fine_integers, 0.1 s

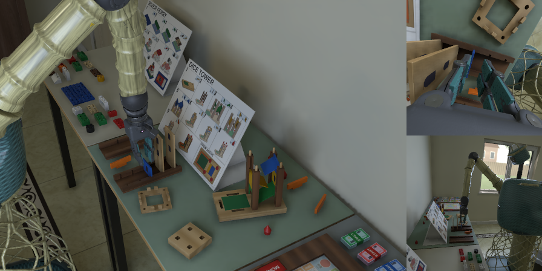R 546 -78 95, 5 -1 -100, -99 -12 -4, 24. Base. Camera 217 -1400 1140, 31 75 -58, 92 -39 -2
54630,-7763,9531,-23277,20707,-600,2400,0,0,0

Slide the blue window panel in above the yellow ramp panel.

55167,-6941,8511,-23243,20554,-564,2400,0,0,0
